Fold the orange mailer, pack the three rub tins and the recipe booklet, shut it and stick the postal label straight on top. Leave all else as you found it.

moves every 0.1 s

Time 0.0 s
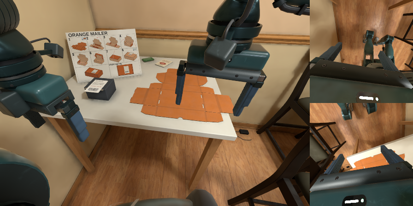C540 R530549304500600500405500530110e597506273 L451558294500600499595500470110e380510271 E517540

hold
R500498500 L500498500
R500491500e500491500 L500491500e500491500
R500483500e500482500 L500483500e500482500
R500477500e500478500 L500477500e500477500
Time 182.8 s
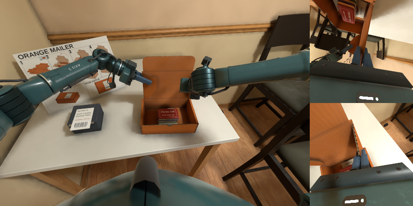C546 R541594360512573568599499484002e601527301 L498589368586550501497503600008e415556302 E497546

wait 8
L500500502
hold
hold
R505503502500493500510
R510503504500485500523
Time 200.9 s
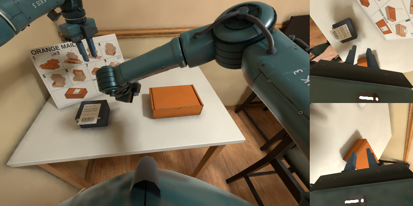C546 R483592359521571567521429568031e539521310 L438564374500600500546500589030e417523303 E497546

B476501562
B475500568
B474500570
B474500569
B476500563
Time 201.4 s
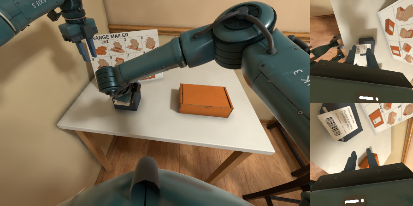C546 R483592359521571567521429568031e539521310 L438564374500600500546500589030e417524303 E497546

B480500553
B485500542
B490501528
B496501512
hold
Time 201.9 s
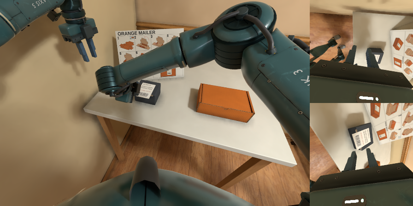C546 R483592359521570568521429567031e539521311 L438564374500600500546500589030e417524303 E497546

hold
hold
hold
R500519503
R500538507
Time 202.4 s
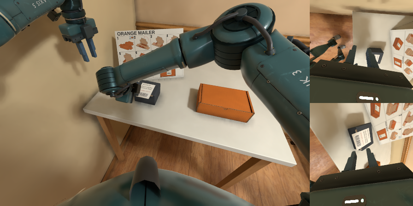C546 R483592359521571568521429567031e538523311 L438564374500600500546500589030e417524303 E497546

R500544510500501500500
R502539513e497537503
R506529520e503532503
R510517528
R509507528
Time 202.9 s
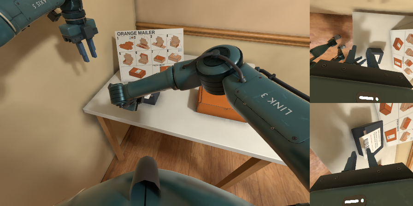C546 R485613369522571567521429567031e537539311 L438565374500600500546500589030e417524303 E497546

R507500522500500500497
R504494512
R502490506500500500483
R501491503
R502495504501500500480
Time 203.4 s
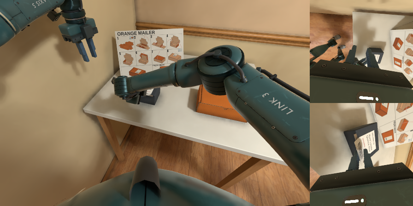C546 R487610375522571567521429568012e538539312 L438564374500600500546500589030e417524303 E497546

hold
hold
R500499501
hold
hold
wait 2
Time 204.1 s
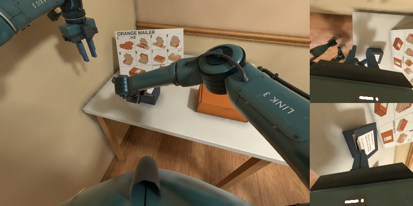C546 R487610375522571567521429568000e538539312 L438564374500600500546500589030e417524303 E497546

R500493501
R500486501
R500483502
R500483502
R502482504
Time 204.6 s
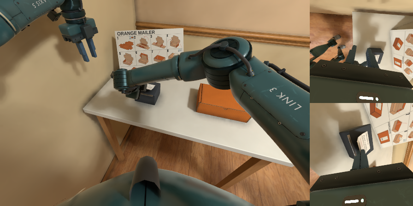C546 R487603376522571567521429567000e539535312 L438564374500600500546500589030e417524303 E497546

R502482505
R501480505
R500478502
R500472499
R503469496
